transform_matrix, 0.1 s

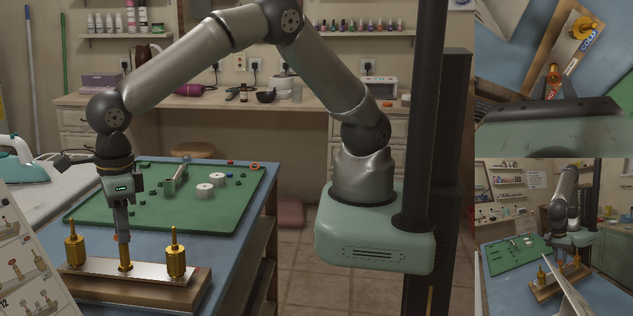R 466 427 123, 0 0 -100, 57 -82 0, 30. Base. Camera 48 1176 538, 24 -92 -32, -97 -24 -3
matrix: 0.821 0.572 0.003 0.466 0.572 -0.821 0.001 0.427 0.003 0.001 -1.000 0.123; gripper: 0.030
base: 0.000 0.000 0.000

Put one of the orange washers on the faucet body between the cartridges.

matrix: 0.821 0.572 0.003 0.466 0.572 -0.821 0.002 0.427 0.004 0.001 -1.000 0.109; gripper: 0.027
